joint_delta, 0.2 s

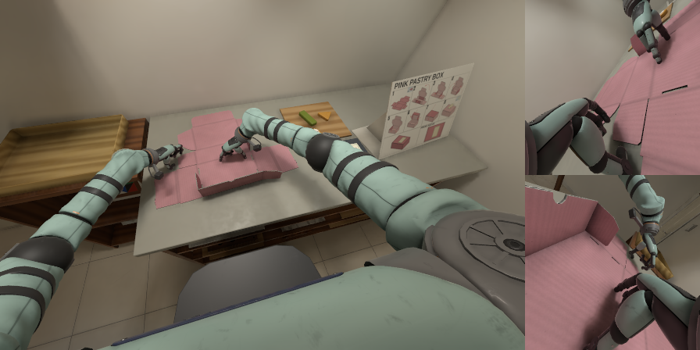R joints 66 15 -60 36 118 -65 -52, 566 -17 810, 0 1 -100, 9 100 1, 63, tips 13 -13 102, 13 89 104, 5 37 62. L joints 41 37 -37 65 82 -39 -17, 610 200 812, 19 -15 -97, -77 59 -24, 29, tips 13 -11 91, 13 -68 91, 5 -37 62. Torso joints 283. Base. Head -14 53. Camera 101 -16 1398, 51 -15 -85, -25 -97 2

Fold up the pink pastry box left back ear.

R493482509459507499461485t497509502i502485503m500500500 L502493499489501503492499t500500500i500500500m500500500 T499 B500500500
